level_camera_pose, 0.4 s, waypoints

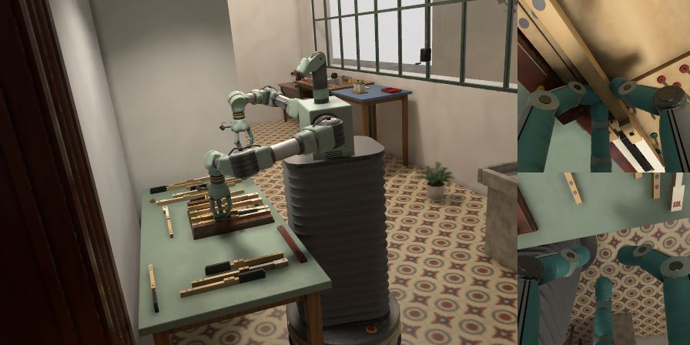R -145 550 2087, 0 100 0, 45 0 89, 32, tips 0 -24 147, 20 12 147, -21 12 146. L -241 712 1648, -5 100 4, -24 -5 97, 7, tips 0 15 146, 5 -8 143, -5 -8 143. Base. Camera 771, -4 31 95, 99 12 0
R464638772500600500545500589032t500500500i500500500m500500500 L440678662495600504476495597007t500500500i500500500m500500500 B500500500

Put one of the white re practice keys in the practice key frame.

R464638772500600500546500589032 L440678662495600503476496597000t500489494i491508494m509508493
